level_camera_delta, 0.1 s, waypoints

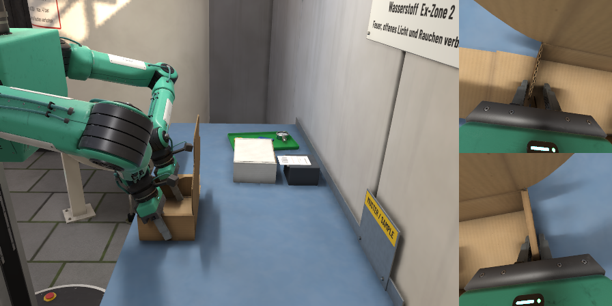R -162 621 858, 41 91 -7, 0 -7 -100, 16. L -155 629 1087, 36 93 0, 1 -1 -100, 34. Base. Camera 647, 1 40 92, 100 -2 0

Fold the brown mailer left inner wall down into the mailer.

R502508500497502496496 L500504501499500499501 B500500500
